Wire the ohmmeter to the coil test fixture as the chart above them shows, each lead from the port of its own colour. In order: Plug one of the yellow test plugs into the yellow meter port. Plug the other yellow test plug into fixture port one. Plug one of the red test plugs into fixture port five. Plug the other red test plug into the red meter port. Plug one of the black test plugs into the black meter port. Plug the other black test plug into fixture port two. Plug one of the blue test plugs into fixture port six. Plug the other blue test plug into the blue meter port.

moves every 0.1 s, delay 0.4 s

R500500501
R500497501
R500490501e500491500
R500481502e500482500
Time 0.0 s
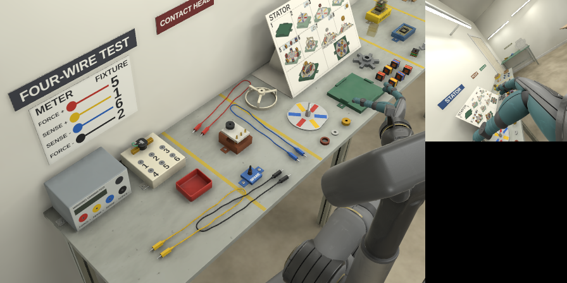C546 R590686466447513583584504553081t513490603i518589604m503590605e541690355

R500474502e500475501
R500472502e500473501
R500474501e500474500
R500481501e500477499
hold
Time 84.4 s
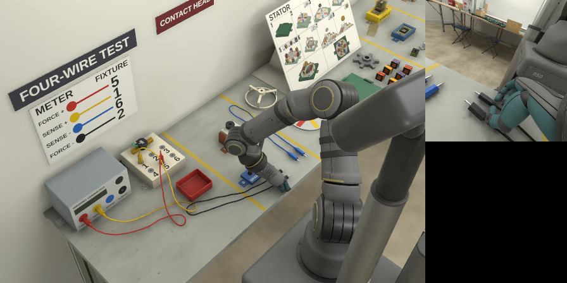C546 R546781476526590535565510425003t515528590i515551591m505537562e566683457

Rt500499500i500499500
Rt500502498i500499499m500500499
Rt500504497i500497498m500500497
hold
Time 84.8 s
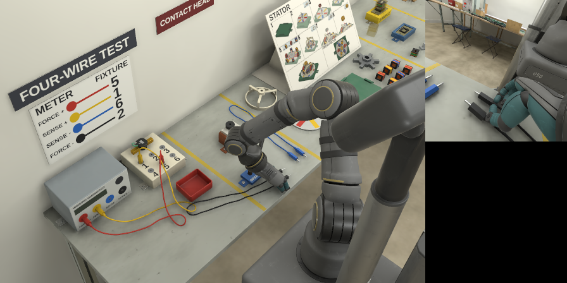C546 R546781476526590535565510425000t515529591i515547592m505537562e566683457

R500500500m500500497
R500499500t500503499m500500497
R500496500
R500491500t500502500i500499500m500500497
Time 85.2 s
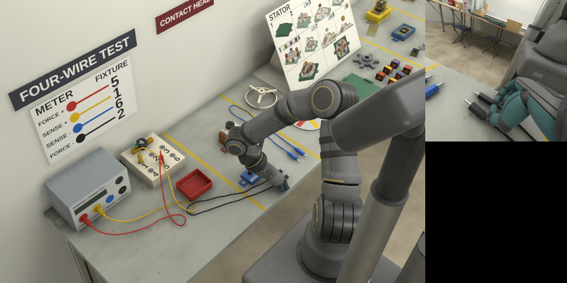C546 R546782476526590535565510425000t515530590i516546591m505537561e566683457

R500484500m500500499
R500476500i500498499e506488489
R500469501
R500468500
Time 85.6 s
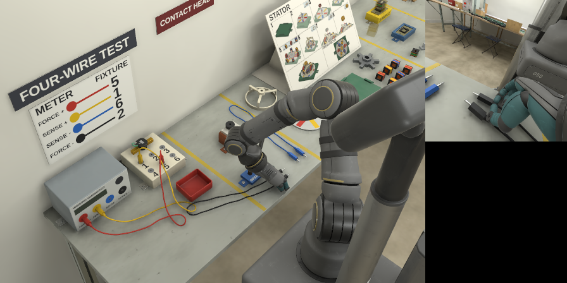C546 R546781476526590535565510425000t515530590i516546591m506537557e566682456

R500472500
R500481500
hold
hold
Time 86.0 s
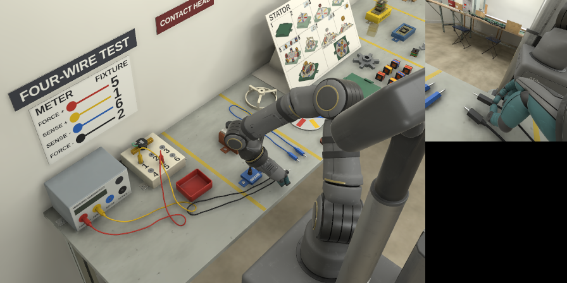C546 R546773476526590535565510425000t514530590i516546591m506537556e568677451

R500499501
hold
hold
R497490500
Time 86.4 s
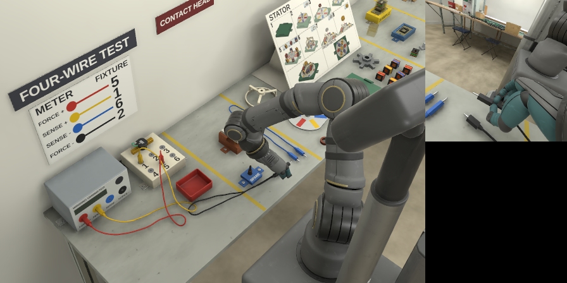C546 R546767476526590535565510425000t514530590i516546591m506537556e568675449

R491479499500501501500
R476462498500505505500
R460450497501511509500
R442444497501518515500
R429444497501525520500
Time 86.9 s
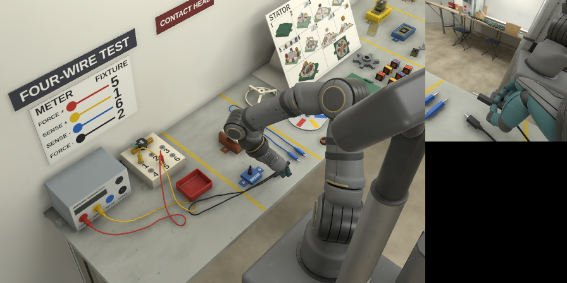C546 R545765476526590535565510425000t514530590i516546591m506537556e568674448

R419448496501530523500
R413452496501534523500t501503499i501497499
R410457495500538523500t501504498m500500499
R408461495498541523500i501496498
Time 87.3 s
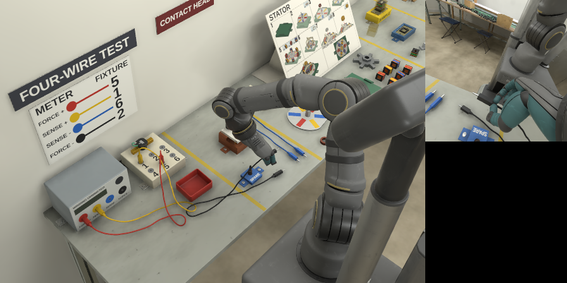C546 R528747475518593532549520415000t514530590i516546591m506537556e566670443

R408466495497545522500t500504498m500501498
R408469495495548521500
R412473494494550520500
R417477493493551519500m500500499
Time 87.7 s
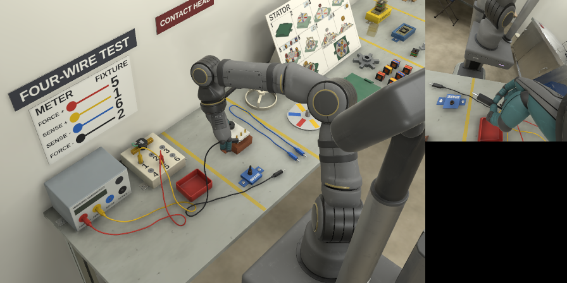C546 R498732473506596528504528404000t515531590i516546592m506537556e559673446

R423481493492551518500
R429484493491551517500
R437488493490552516500
R444491492489551515500
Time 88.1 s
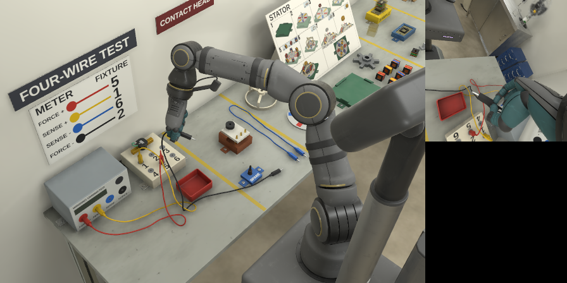C546 R468722470498598522447517417000t514531590i516545591m506538554e550676447

R452495491489550514500
R459498492489548514500
R468501492489544513500
R475503492490540511500
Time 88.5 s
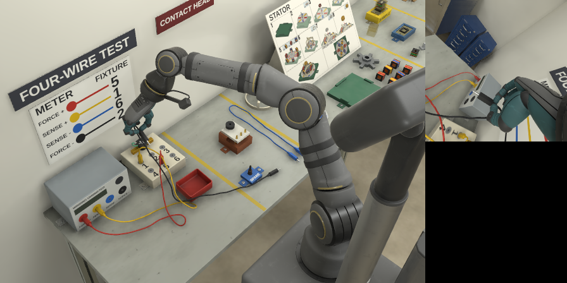C546 R448718468492599515411500454000t514531590i516545591m506538554e546675444

R481505493491536510500
R486506493492533509500
R490506493492531509500
R493506493492530508500
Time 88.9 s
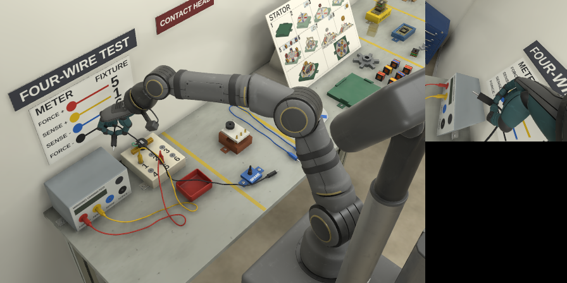C546 R434718464484598508402483513000t514531590i516545591m506538554e541671433

R495507493493529508500t501503499i500497499
R496509493493529507500t501502499i500498499m500500501
R499510492493530508500m500499502
R501512491492532508500m500499503
